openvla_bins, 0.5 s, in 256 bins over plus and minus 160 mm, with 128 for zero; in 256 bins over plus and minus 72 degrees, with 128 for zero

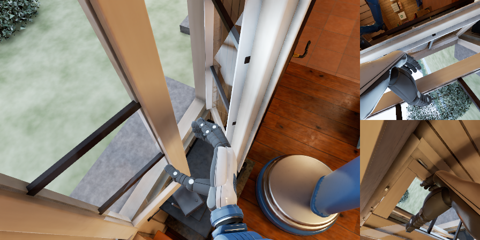R 246 -460 371, -67 72 -17, -70 -54 47, 136, tips 21 -16 175, 30 148 177, 6 149 178, -18 150 173, -40 147 146. L 17 84 612, -71 -34 61, -61 73 -31, 104, tips 21 -4 177, 30 -129 178, 5 -129 178, -18 -130 173, -39 -136 151. Camera 2086, -11 -48 -87

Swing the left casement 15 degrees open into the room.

127 128 128 128 128 128 255 128 128 128 128 128 128 128 128 128 128 128 128 128 128 128 145 163 89 129 128 128 196 128 128 128 128 128 128 128 128 128 128 128 128 128 130 129
